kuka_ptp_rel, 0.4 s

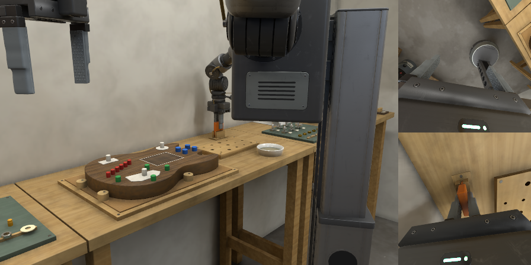R joints 85 77 -125 53 -56 22 15, 332 -780 61, 0 0 -100, -85 53 0, 15. L joints 3 132 6 131 -65 36 140, 322 460 403, 0 0 -100, 0 -100 0, 110. Torso joints 833. Base. Camera 33 863 443, 23 -94 -24, -97 -23 -1

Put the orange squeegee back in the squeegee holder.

R: PTP_REL {A1 0.08, A2 -0.01, A3 0.03, A4 0.35, A5 -0.10, A6 -0.70, A7 0.25}
R: GRIP(38.3)
